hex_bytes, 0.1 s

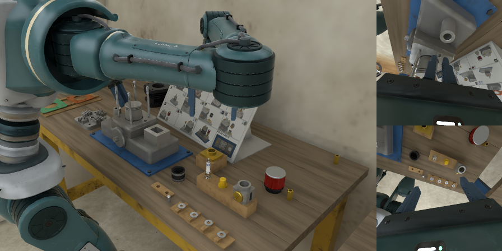R 60 369 771, -1 100 -6, 98 0 -22, 91. L -222 485 1102, 43 86 -27, 52 1 85, 14. Base. Camera 619, 0 46 89, 100 0 0

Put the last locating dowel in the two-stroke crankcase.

7FB75E8F17E77627527E18D880575780E848821DE4800800800
